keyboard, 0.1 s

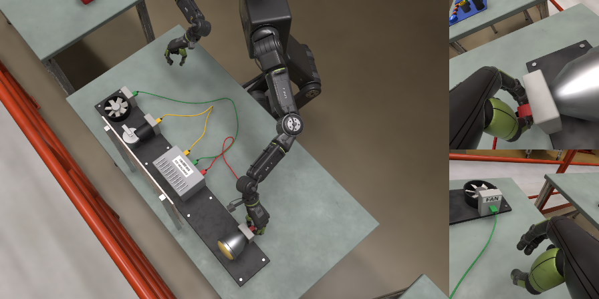R -276 1611 1154, -12 95 -29, -98 -6 20, 30, tips 15 24 124, 23 69 125, 6 69 125, -10 40 66, -22 39 60. L 49 1726 416, -23 96 -18, -70 -3 71, 13, tips 10 -33 123, 23 -60 125, 10 -61 125, -10 -43 56, -22 -42 51. Base. Camera 1787, -3 91 41, 100 3 0

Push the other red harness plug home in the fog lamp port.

L> d3 w1 x12 B 0 0 -0.1
